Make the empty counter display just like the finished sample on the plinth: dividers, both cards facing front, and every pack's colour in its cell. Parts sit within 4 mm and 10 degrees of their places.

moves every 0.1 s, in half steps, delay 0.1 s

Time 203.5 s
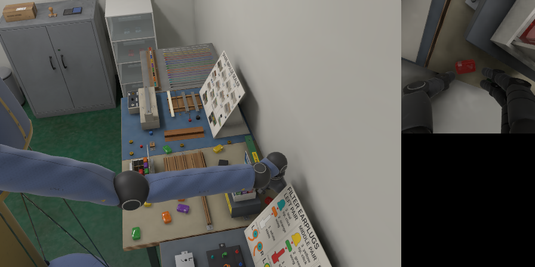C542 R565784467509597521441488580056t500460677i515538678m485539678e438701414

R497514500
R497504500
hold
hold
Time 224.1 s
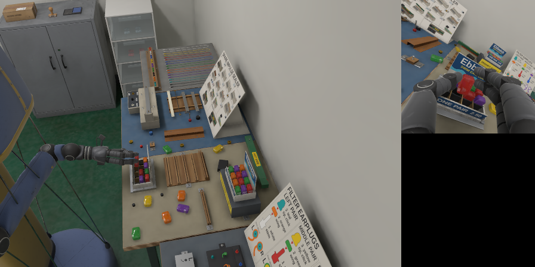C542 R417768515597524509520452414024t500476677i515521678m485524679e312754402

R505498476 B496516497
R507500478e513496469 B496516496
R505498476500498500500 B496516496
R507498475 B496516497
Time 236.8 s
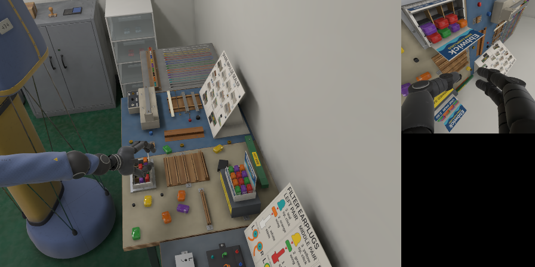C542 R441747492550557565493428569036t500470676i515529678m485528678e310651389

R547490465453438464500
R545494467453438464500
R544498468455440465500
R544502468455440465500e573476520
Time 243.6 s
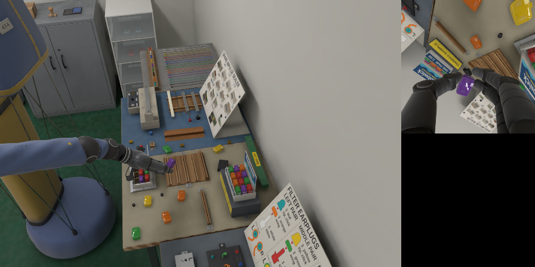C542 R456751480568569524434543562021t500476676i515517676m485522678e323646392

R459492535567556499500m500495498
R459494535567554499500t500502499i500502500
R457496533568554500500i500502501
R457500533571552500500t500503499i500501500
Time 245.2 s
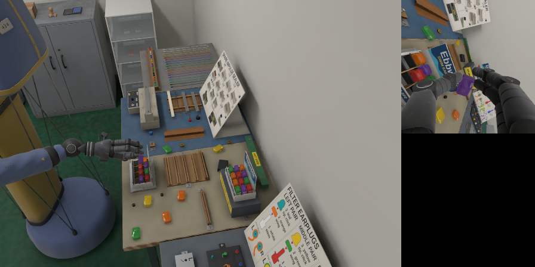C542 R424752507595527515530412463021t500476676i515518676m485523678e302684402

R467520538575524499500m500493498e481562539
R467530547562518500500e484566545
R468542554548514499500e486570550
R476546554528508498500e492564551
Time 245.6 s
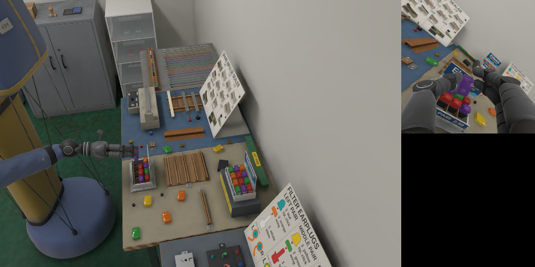C542 R417759515597520512522444420022t500476676i515518676m485523678e299698410

R485544549513504499500e497550544
R491532535e500532530
R496518520
R498506507
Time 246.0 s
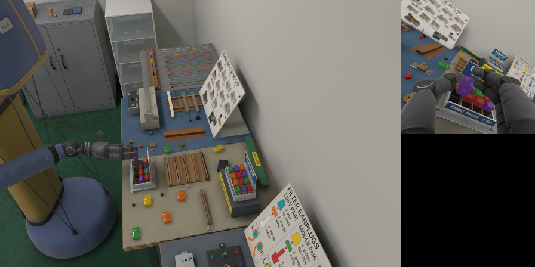C542 R415767524598518511519453414022t500476676i515518676m485522678e298710420

hold
hold
hold
R506504503499500499500
R513512505
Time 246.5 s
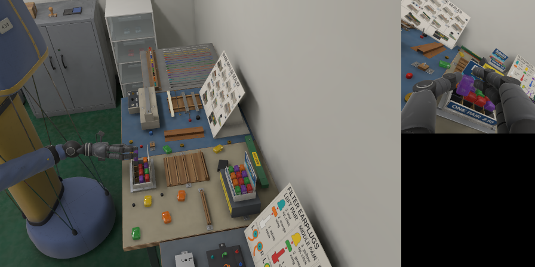C542 R415768524598519511519452414022t500476676i515518676m485522678e298711421

R514514503499500499500
R514514501
R508514500
R506510503
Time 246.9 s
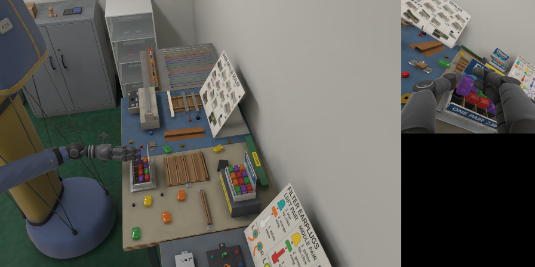C542 R418771524598518511518452414022t500476676i515518676m485522678e299712423

R507506507
R507504510
R504504510
R498504507
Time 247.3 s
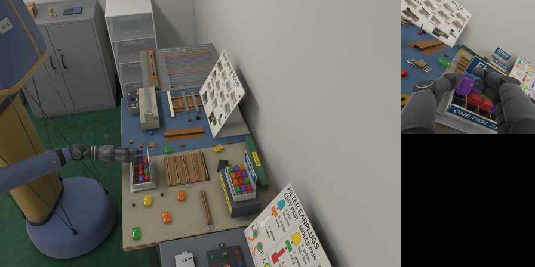C542 R420774525598518511518451414022t500476676i515518676m485522678e300714425

R496502498509500498500
R493504493520498495500e498494491
R492508488526498493500e495494491
R494510487526498493500e492498497
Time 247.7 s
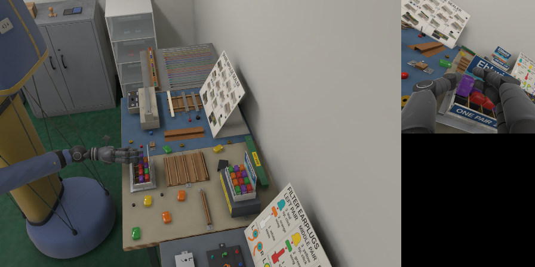C542 R420775525598515513518458411022t500476676i515518676m485523678e300714425

R495506491514500495500
R496500498504500499500
hold
hold
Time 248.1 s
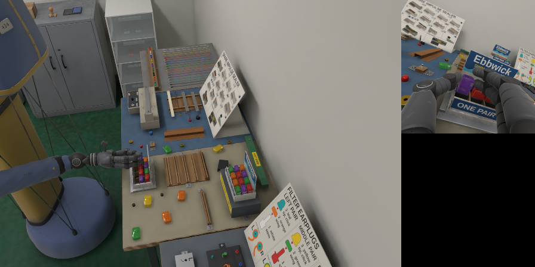C542 R419776523598510515517468407022t500476676i515518676m485523678e298714424

Rt500503499m500495498
Rt500501500m500498500
R499496501t500499500i500501500m500501500
Rt500498500i500503500m500502500
Rt500497500i500504500m500503500
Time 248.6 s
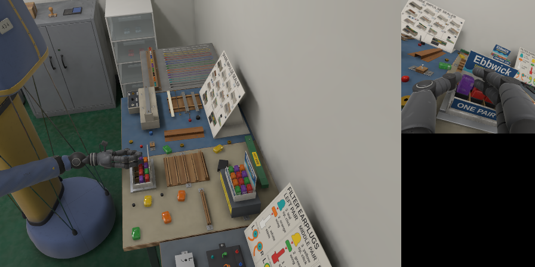C542 R419776523598510515517468407023t500475677i515519676m485523679e298714424

Rt500496500i500505500m500504500
Rt500496500i500506501m500504500
Ri500506501
hold
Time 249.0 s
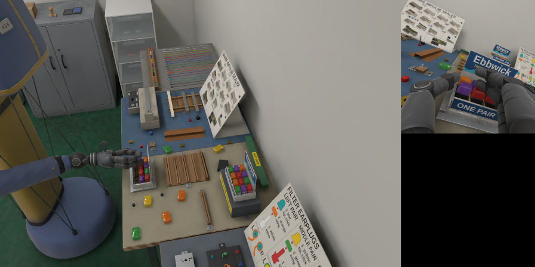C542 R419776523598510515517468407033t500471677i515525677m485528679e298714424

hold
hold
R497496503i500501501
R497492503
R496480501499500499500
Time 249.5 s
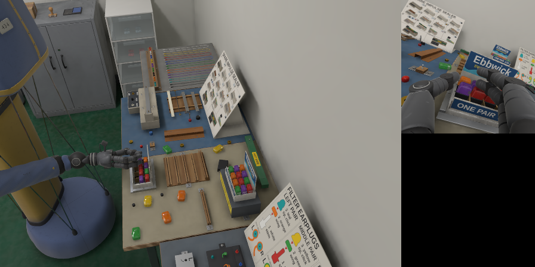C542 R419776523598510515517468407036t500470677i515528678m485529679e298714424

R493468501497496500500
R494454503493490501500
R498442504486482502500
R505440506479470503500e523408427
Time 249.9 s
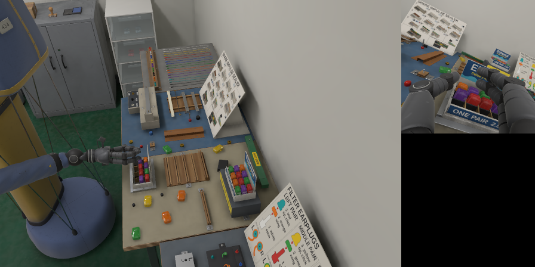C542 R418768523597511519522464409036t500470677i515529678m485529679e298710420

R511444506474460505500e531386418
R511450506473452503500e529376419
R512456508471448504500
R514460509474446505500
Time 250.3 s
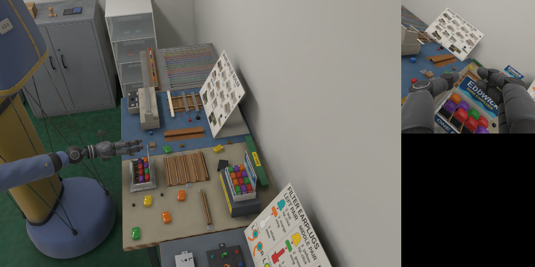C542 R420757525588520544547449428036t500470677i515529678m485529679e303689405

R516462512477446505500
R521466514476448506500
R523470517477448507500
R527476521478448509500
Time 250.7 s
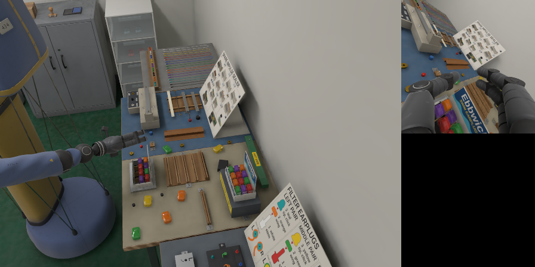C542 R423750529566532568570440461036t500470677i515529678m485529679e310668395

R531480525475450512500e558476507
R533486530472452514500e566500521
R530494530470454517500e585510534
R531498528467456517500e610500543
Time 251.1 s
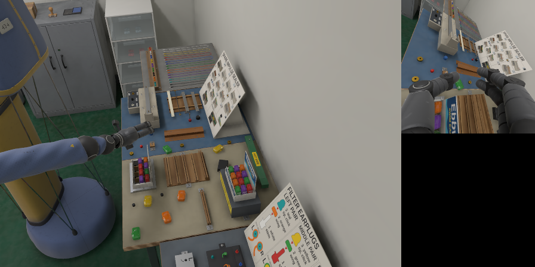C542 R429748535536549579582442499036t500470677i515529678m485529679e322663397

R528504528467458517500e629486553
R528506528464460517500
R524510527462462518500
R523512525464462517500
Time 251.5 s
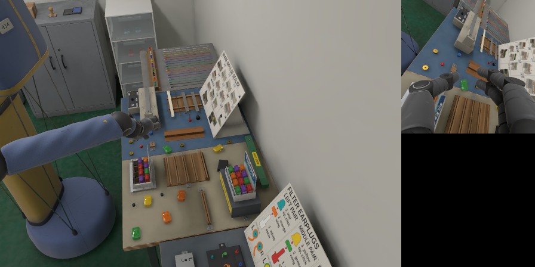C542 R434751540506570571582456537036t500470677i515529678m485529679e347662407

R523516525465460515500
R527526530467464514500
R530542535473472512500
R531562537481480509500e593500605
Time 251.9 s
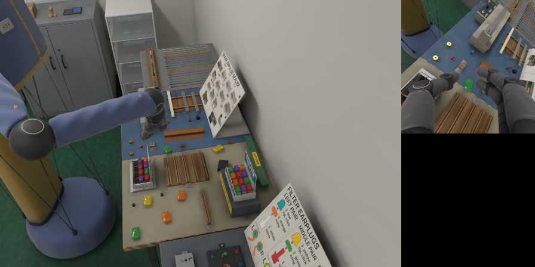C542 R439757545481584552572476565036t500470677i515529678m485529679e376656427

R531578537488488505500
R526576531
R516564523
R509542513497500497500
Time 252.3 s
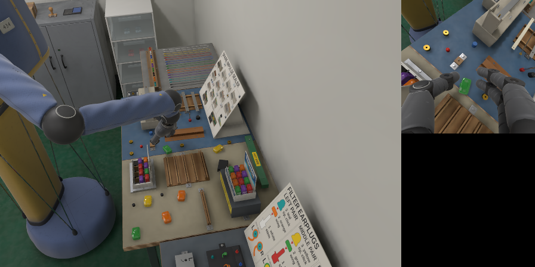C542 R446773552474586545567483572036t500470677i515529678m485529679e390660445

R502524509
R501508504
hold
R500498503
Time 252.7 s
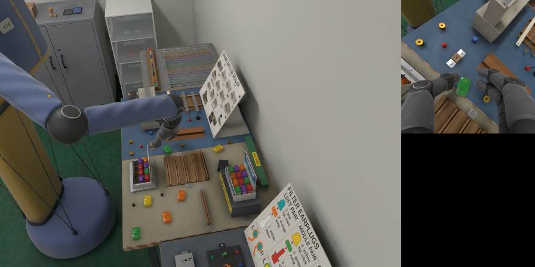C542 R447778553475586544567483572036t500470677i515529678m485529679e391663450

hold
hold
R497508503
R497520503
R498530504
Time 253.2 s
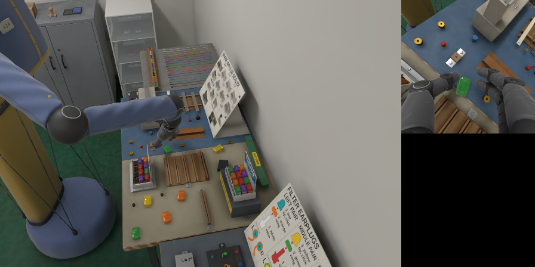C542 R447780553475586544567483572036t500470677i515529678m485529679e391664450

R498534504
R497530503
R499518501
R499506501
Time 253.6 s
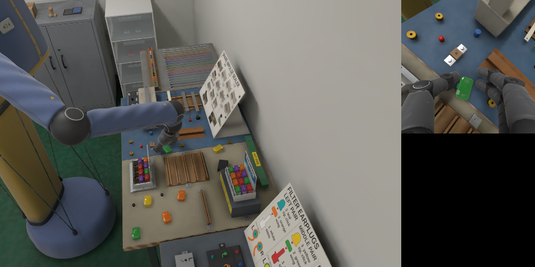C542 R447787554475586544567483572036t500470677i515529678m485529679e391668453

R499500501
Re508494506
hold
hold
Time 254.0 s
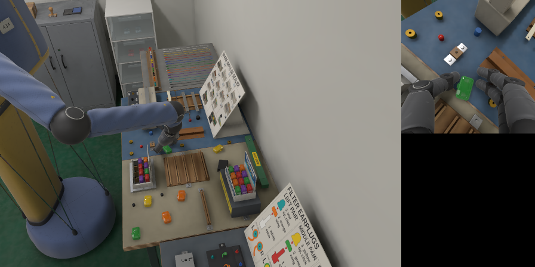C542 R447788553475586544567483572036t500470676i515529678m485529679e392667453

Rt500503500i500496499m500496499
Rt500505500i500494500m500494500
Rm500494500
Rt500505500i500496500m500496500
Rt500505499i500497499m500496499
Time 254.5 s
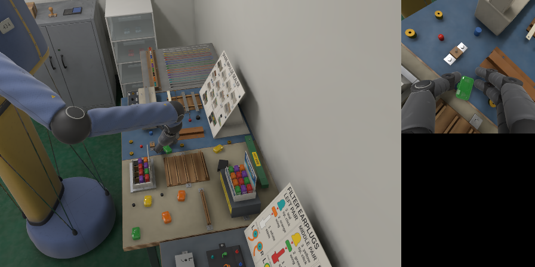C542 R447788553475586544567483572029t500473676i515525678m485525678e392667453

Rt500508498i500494498m500493498
Rt500505498i500497499m500495498
R499494501t500504499i500498500m500494499
R499490501499498499500t500503499
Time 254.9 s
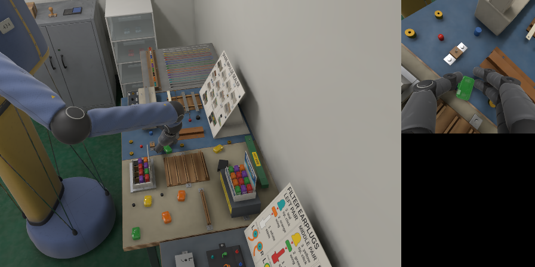C542 R447788553475586544567483572022t500477676i515519677m485524678e392667453

R500476497499490496500t500502499m500494498
R502458490500480492500i500501500m500496498
R505438476501466486500t500502500m500496499
R507422464499450482500m500496499
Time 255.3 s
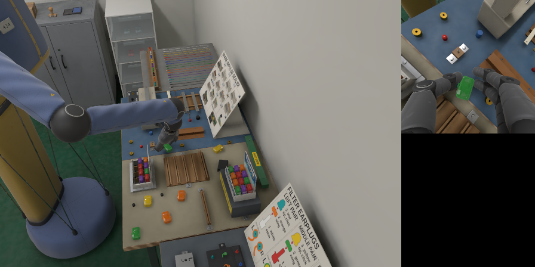C542 R447783552475587542560481577022t500476676i515519677m485523678e393663452

R502414446500438479500
R497416432500432479500t500503499i500499500m500495499
R490424417497430481500t500504499e511406479
R481436409496430484500e502414476
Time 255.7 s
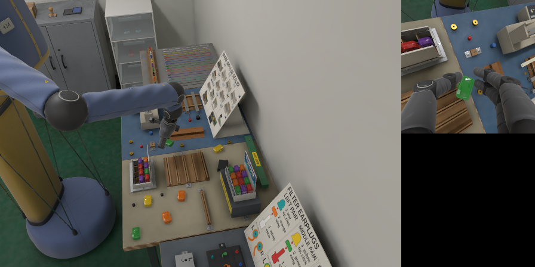C542 R448768542474591532525474593023t500476677i515520677m485523678e395646446

R476448403495432488500e498424477
R472460398493434490500t500503499e497432479
R469470395490436492500t500502499i500501500m500496498
R468480394490438495500t500501500m500496499
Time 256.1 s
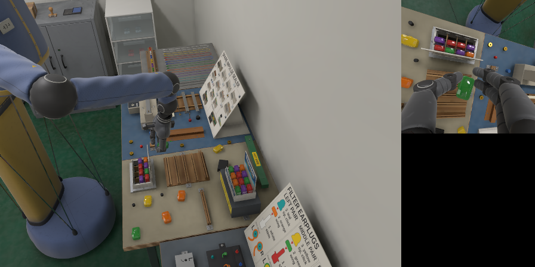C542 R444756521473595516472476593022t500477677i515519677m485524679e394628439

R464490395489438499500
R462500396487440501500t500502499m500495499e492462488
R462510396486442502500t500503499m500496499e503446500
R462518396484442504500e505452506
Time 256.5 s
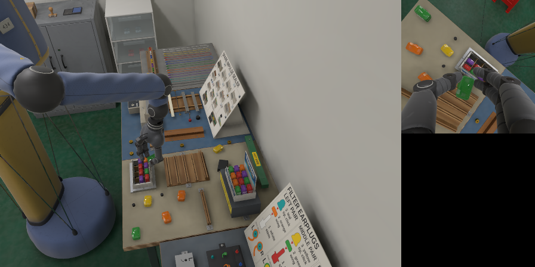C542 R436754494474596495428484567023t500476677i515520677m485523679e390618433

R462530399481444506500e507480507
R462542405480446508500m500496499
R463556412478450509500e508536509
R467566422478454509500
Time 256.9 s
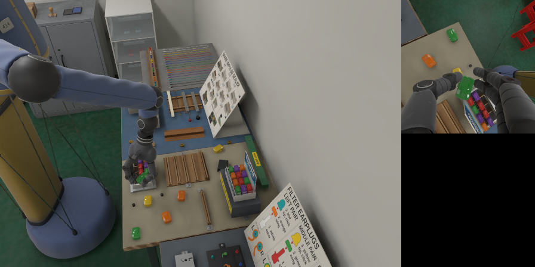C542 R428761471477593473407487533023t500476677i515520677m485523679e390612434

R470578435483464508500
R478578447486474505500t500503499
R482574465490484504500
R488560481494492500500
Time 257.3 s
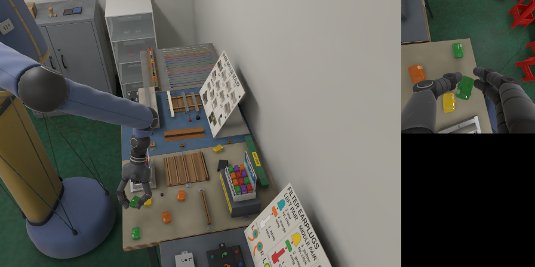C542 R423777455481588456402483508023t500476677i515520677m485523679e392622436

R493540490
R497524497499498499500
R497512503
R497504503
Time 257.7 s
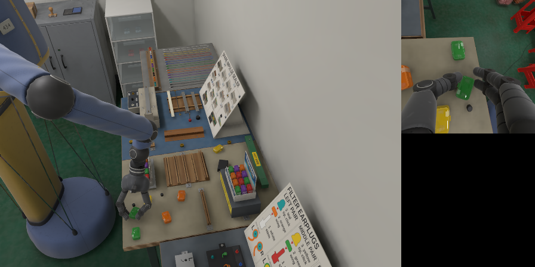C542 R422787452483587453402483505023t500476677i515520677m485523679e393629439

hold
R499498501
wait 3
Rt500501500m500499500
R499494501t500499500i500501500m500501500
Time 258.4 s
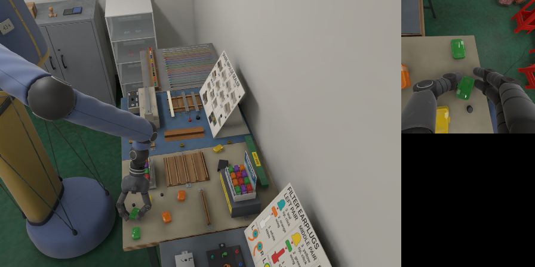C542 R421788452483587453402483505023t500476677i515520677m485523679e393630439

Rt500498500i500502500m500502500
R497496503t500496500i500504500m500503500
Rt500496500i500505500m500504500
Rt500496500i500506501m500504500
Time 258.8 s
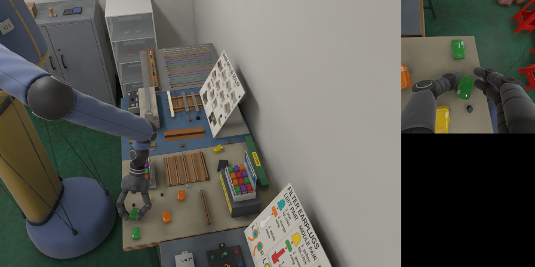C542 R421788452483587453402483505027t500474677i515522677m485525679e393630439

hold
Ri500503501
Ri500502500m500500499
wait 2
R499496501
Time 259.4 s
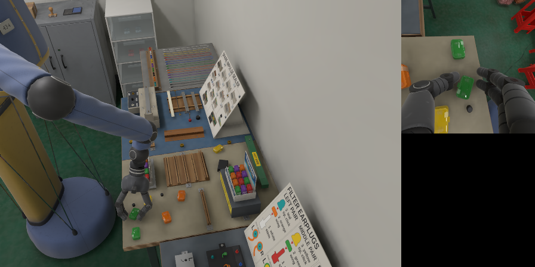C542 R421788452483587453402483505036t500470677i515528678m485529678e393630439

R499494501
R499490501
R499484501501500499500
R497476503506502500500
R496470501514502501500e468488459
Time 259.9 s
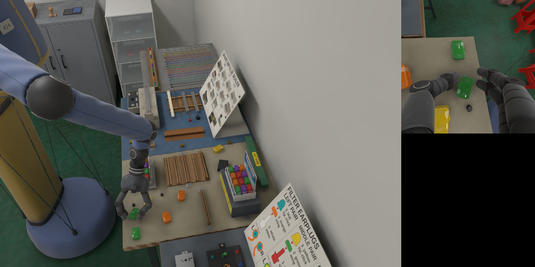C542 R421786452483587453401484505036t500470677i515528678m485529678e393629438

R499466499523502498500e438492426
R496468493531504496500e414490406
R495472491540502493500e400482399
R496478493546500488500e391482402
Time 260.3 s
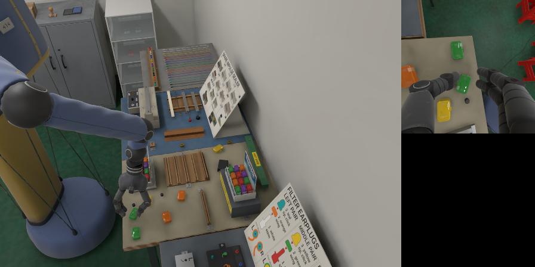C542 R421780452483593468401484504036t500470677i515528678m485529678e380625423

R496488496545500484500
R496498496538500482500e393516424
R496504498529500484500e401534439
R496504498519500488500
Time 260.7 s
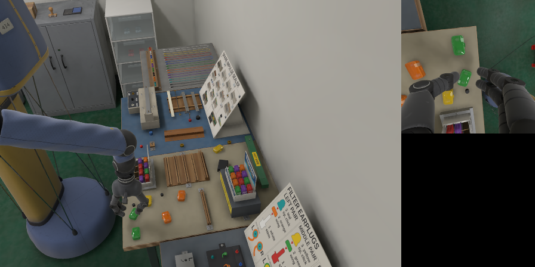C542 R421778451494600497400494500036t500470677i515528678m485529678e358623405

R499502499512500492500
hold
hold
hold
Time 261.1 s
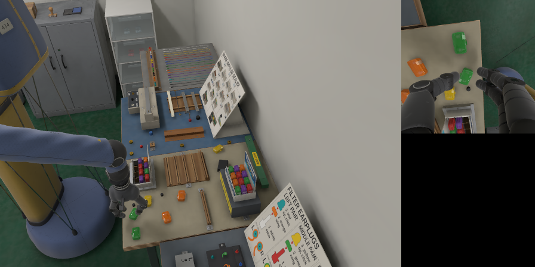C542 R421779451499600507400499500036t500470677i515528678m485529678e348627399

hold
hold
R496510501501502499500
R496524501501504499500
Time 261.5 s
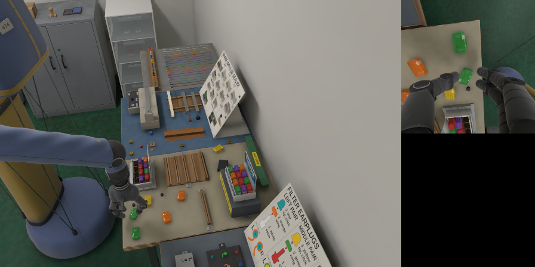C542 R421779450499600507400499500036t500470677i515528678m485529678e348627399

R496532501500504500500
R496534501500504500500
R496530501
R499518501
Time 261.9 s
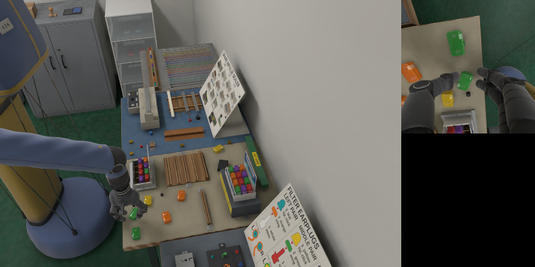C542 R420786450499600508400499503036t500470677i515528678m485529678e349631400

hold
R497498503
hold
hold
